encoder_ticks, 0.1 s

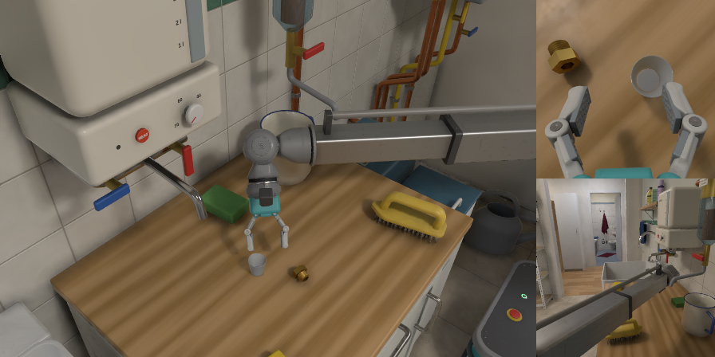R joints -46 261 254 41 -91 -91, 650 800 913, -48 44 -75, 68 74 0, 54. Torso joints 561. Camera 246 1290 1613, 49 -59 -64, -76 -65 1
1527,261,254,2515,1012,1009,54,561

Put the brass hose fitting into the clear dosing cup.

1520,265,258,2488,911,887,54,561
